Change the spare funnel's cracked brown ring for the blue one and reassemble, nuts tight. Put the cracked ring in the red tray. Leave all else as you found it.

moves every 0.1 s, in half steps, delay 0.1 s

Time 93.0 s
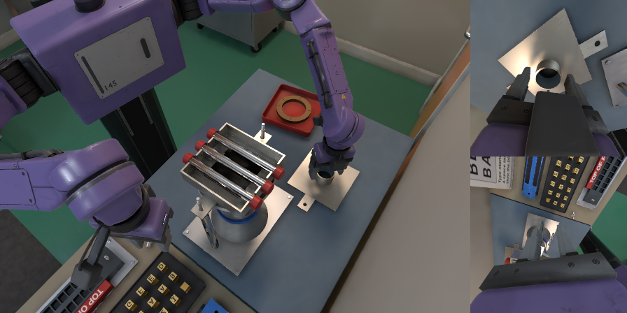C557 R458628291500600500401500515034e379595310 L553700361500600500402500483071e527607432

hold
hold
hold
L500500500500500500460
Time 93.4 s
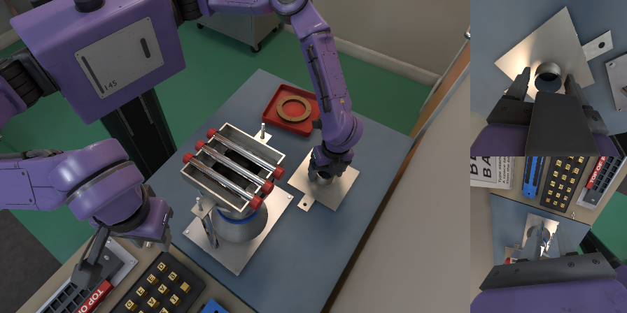C557 R458628291500600500401500515034e379595310 L553703361500600500402500483071e527609432

L500500500500500500460
L500500500500500500460
L500500500500500500490
L500500500500500500490
L500500500500500500490
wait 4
L500480500
L500458500
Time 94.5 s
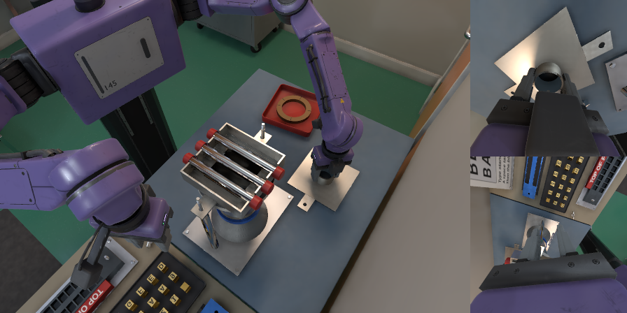C557 R458628291500600500401500515034e379595310 L553703361500600500402500483054e527609431

L500416500
L499378499e499442527
L494348497e496434530
L494336497
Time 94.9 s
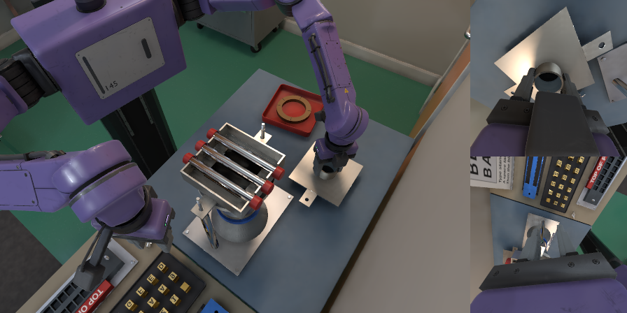C557 R459628290500600500401500515034e379595310 L553695361500600500402500483054e527604433

L492334494
L492334492
L489336491e482440513
L486334489
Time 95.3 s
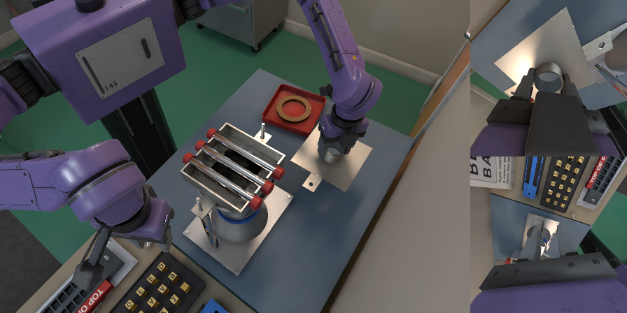C557 R458628290500600500401500515034e379595310 L552668361499600500402500482054e525594437

L480336486
L476338482
L462342476
L448348470
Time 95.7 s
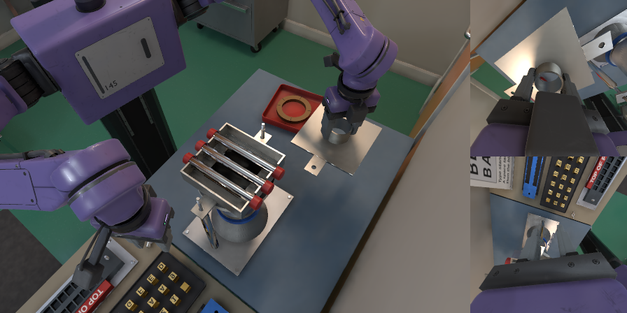C557 R458628291500600500401500515034e379595310 L550644359499600500402499482054e522585438

L424362463e456450473
L404378457
L386400453
L373418449
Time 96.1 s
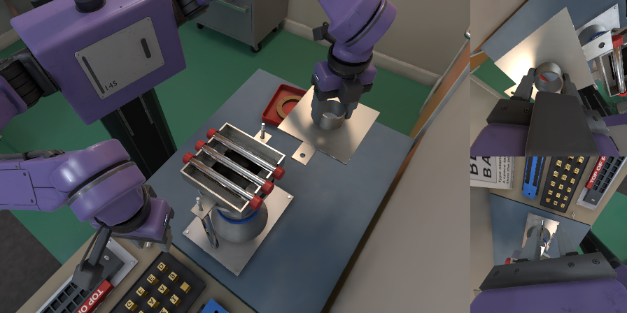C557 R458628290500600500401500515034e379595310 L541627354500600500402500482054e515577434

L364440446
L357456445
L354474445e446476458
L354488445
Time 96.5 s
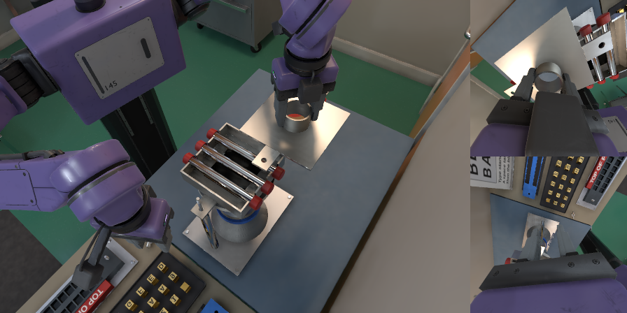C557 R458628290500600500401500515034e379595310 L522617346500600500402500482054e506570428

L357506447
L367522452
L395534463
L428540476
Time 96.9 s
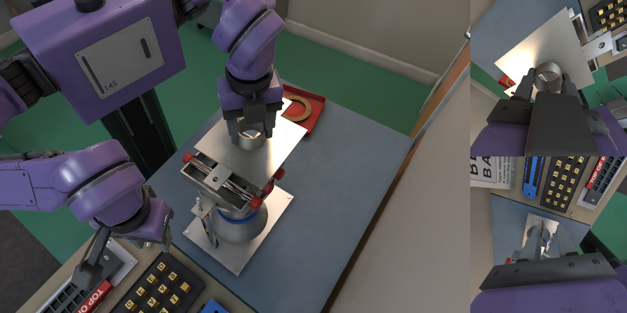C557 R458628290500600500401500515034e379595310 L497618336500600500402500482054e498568421

L460536489
L483526497
L494512500
L499502501
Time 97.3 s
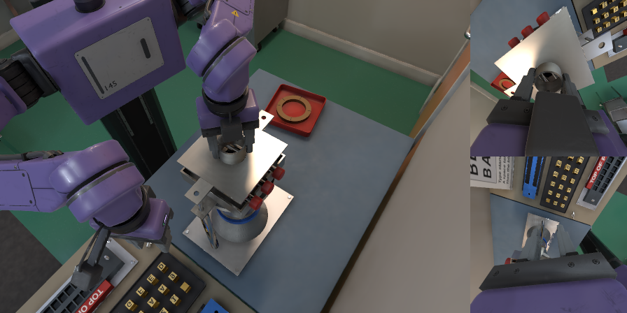C557 R458628290500600500401500515034e379595310 L491625333500600500402500483054e495568418

hold
hold
hold
hold
hold
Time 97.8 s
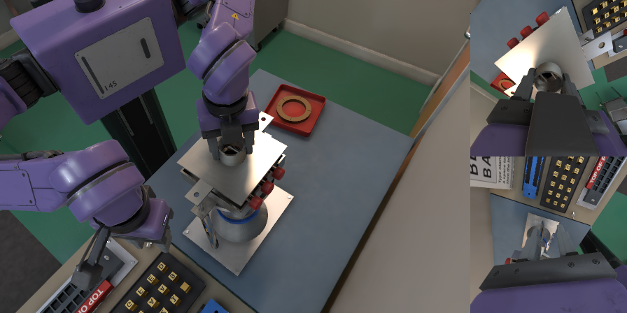C557 R458628290500600500401500515034e379595310 L491625333500600500402500483054e496569417

hold
L497492503
L496492504e507504501
Le507504501
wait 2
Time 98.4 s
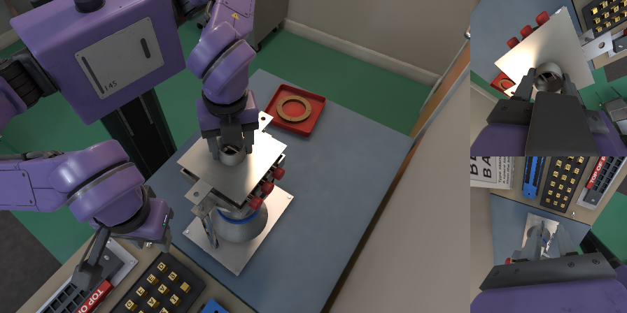C557 R458628290500600500401500515034e379595310 L490625334500600500402500483054e496569418

hold
hold
L499500501
L500510500
L500516500
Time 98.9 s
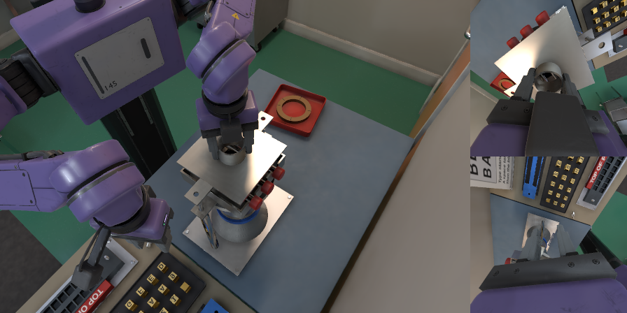C557 R458628290500600500401500515034e379595310 L490625334500600500402500483054e497569418

L500520500
L499522501
L500524503
L497520503
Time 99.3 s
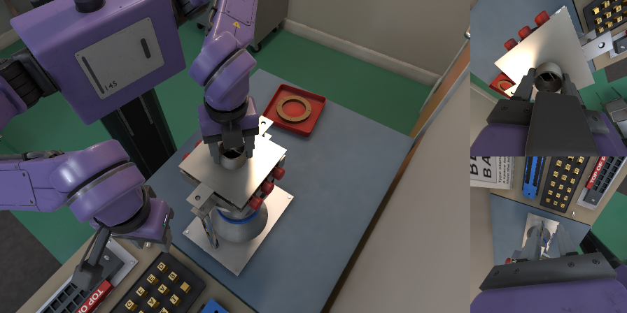C557 R458628290500600500401500515034e379595310 L491629333500600500402500483054e497570417

L499512504
L499504501
hold
hold
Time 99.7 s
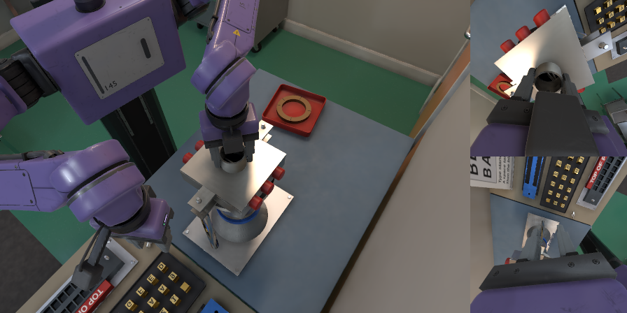C557 R458628290500600500401500515034e379595310 L491632333500600500402500483054e498571417

hold
R496508504 L499502501501500501518
R492516508
R483532514 L499500501
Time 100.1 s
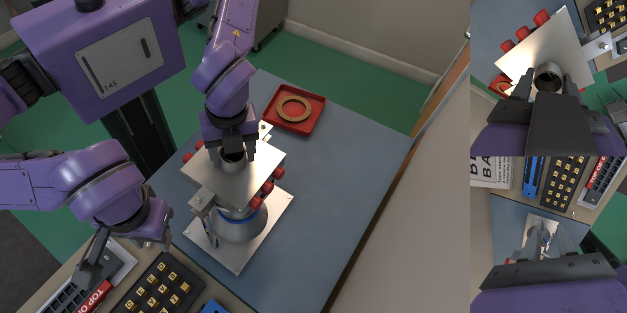C557 R458629291500600500401500515034e379595310 L491632333500600500402500483071e498571417

R477544520e469530486 L499494501
R470560524 L500472500
R466570528 L501446504
R462574532 L507434524
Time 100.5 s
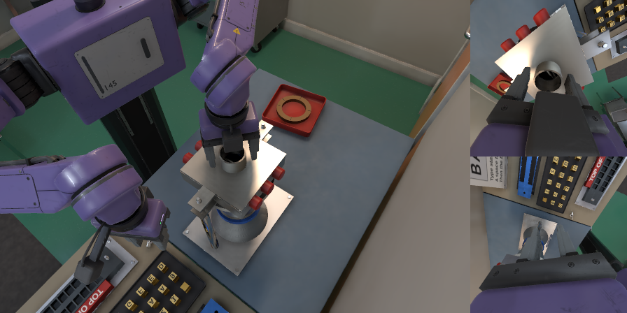C557 R455634293500600500401500515034e375599308 L490632334500600500402500483072e498571417

R459578535 L514436551500504500494
R459578538 L528454588500508500500e534468585
R459578538 L541474615500510500492e552474612
R462580538 L552502632500512500500e565488627
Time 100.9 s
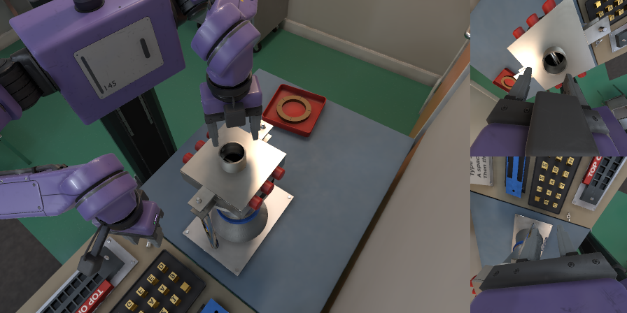C557 R448648299500600500401500515034e366604306 L493622341500600500401500485062e498567423

R460580537 L558528634500512500495e568504630
R460580537 L561556629500514500500e568522625
R460580537 L561578617503514500496e566538612
R460580537 L559598602503514500500
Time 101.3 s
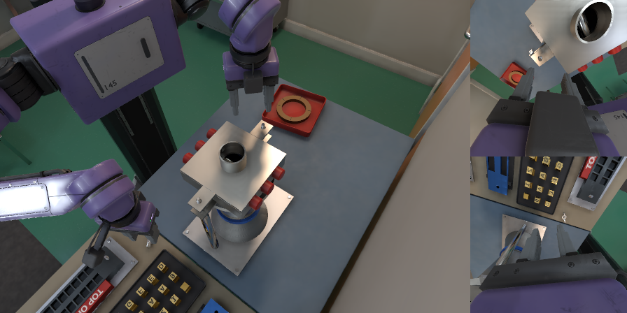C557 R442660304500600500401500515034e359610306 L502626362500600499400500491053e509566443

R463582537 L559614588503514500495
R465582535e465538504 L556628571501514501500
R465584535e466540506 L554636557500516500496e535552535
R466584534 L548642540500516500500e547572527
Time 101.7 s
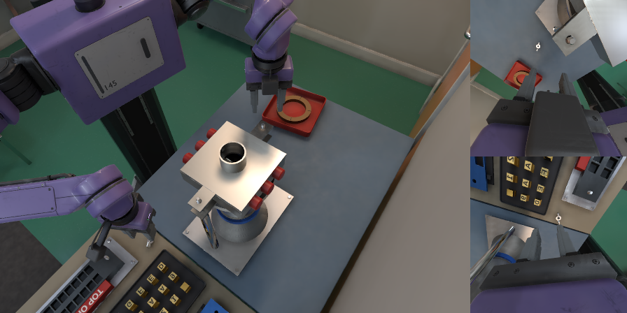C557 R436673310500600500401500515034e353615306 L511643375500600500400500499044e518574457

R469584531 L544644527500516500496e544570510
R473582527 L540648514500514500500e544576493
R479576521 L537650503500512500496e534568477
R484566516 L531652492499512499500e528564463
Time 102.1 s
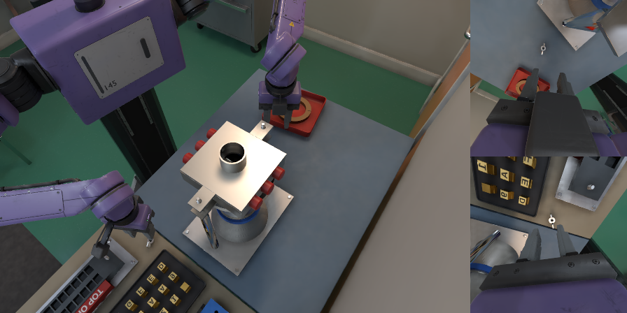C557 R432686315500600500401500515034e349621307 L518665379499600500400499507036e525585459

R492552508 L525648486499512499500e523562452
R496540504 L516630484499510499500e517556452
R499528501 L510608487499508499500e513548459
R499518501 L504574493
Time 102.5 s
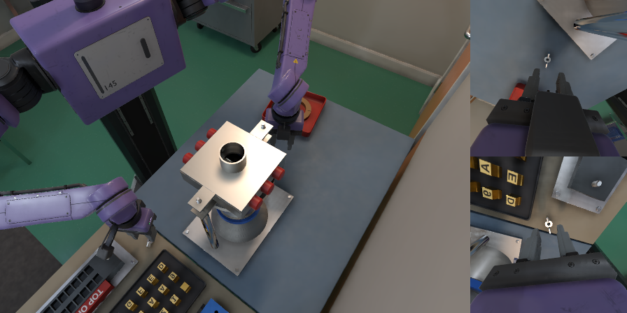C557 R430694316500600500401500515034e348624308 L522688377499600500401499513036e529594453

R500512500 L504546496499502499497
L501526499500502500497
L499514499500500500500
hold
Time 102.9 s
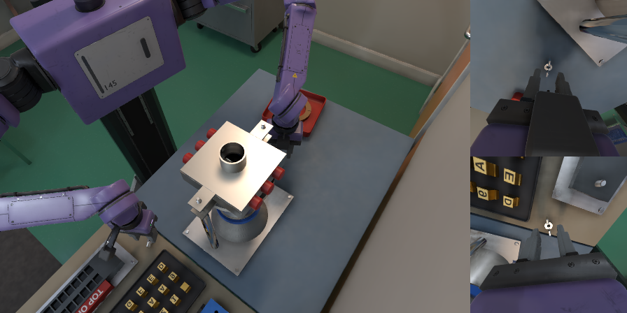C557 R430696316500600500401500515034e348625308 L522696377500600500401500514033e530599449

hold
hold
L500500500
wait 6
L501500499
hold
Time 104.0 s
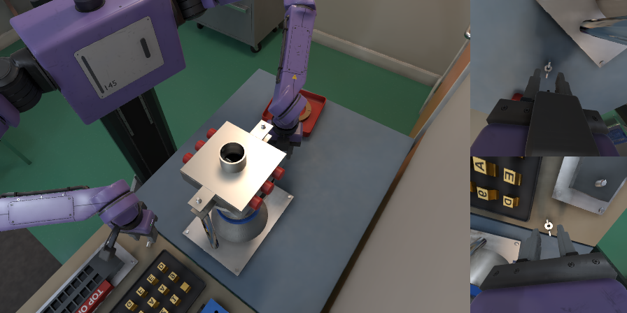C557 R430696316500600500401500515034e348625308 L522696376500600500401500514033e530599448

hold
hold
hold
R499514501500498500492 L500516500500500500493
R499530501 L500530500
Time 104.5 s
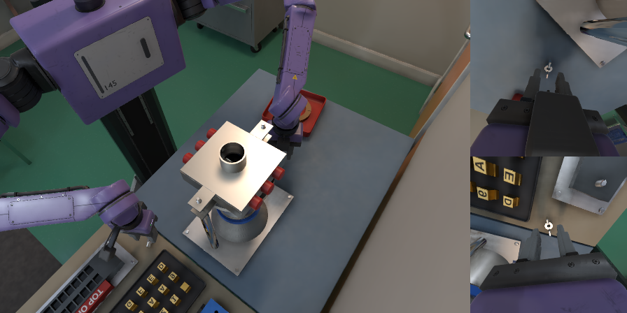C557 R430696316500600500401500515034e348625308 L522696376500600500401500514033e530599448

R499538501 L500540500
R499538499 L501538499
R500528500 L500530500
R500520500 L500520500
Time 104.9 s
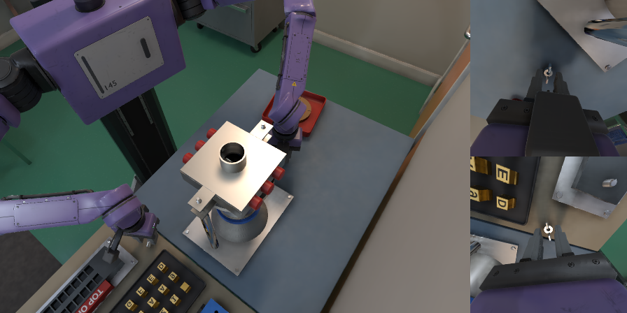C557 R430701316500600500401500514026e349627308 L522701376500600500401500514026e530601446

R500510500 L500510500
hold
hold
R500500500500500500474 L500500500500500500474
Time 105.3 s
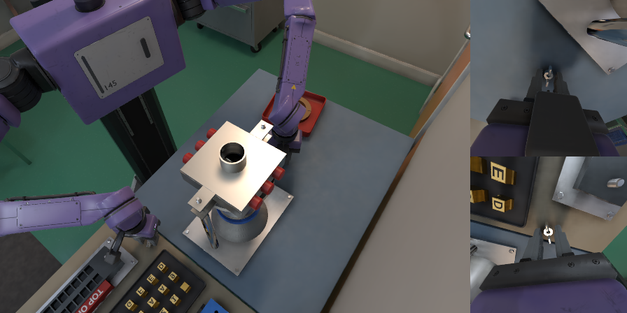C557 R430703316500600500401500514026e349628308 L523704376500600500401500514026e530602445

hold
hold
hold
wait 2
R500484500 L500484500
